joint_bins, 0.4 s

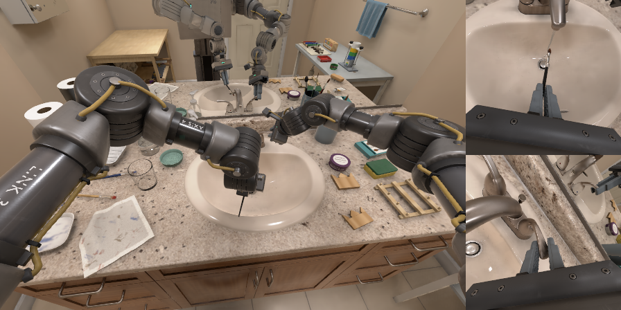R joints 80 30 -88 72 -44 -26 -131, 770 -219 951, 66 14 -73, 72 -37 58, 17. L joints 98 -11 -115 95 -61 -27 -2, 535 -85 932, 52 -17 -84, -30 -95 0, 5. Torso joints 764. Base. Head -5 44. Camera 133 -6 1463, 71 -6 -70, -8 -100 0

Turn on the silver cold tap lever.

125 115 138 133 99 84 183 0 122 125 124 97 142 138 101 0 128 128 128 128 128 128
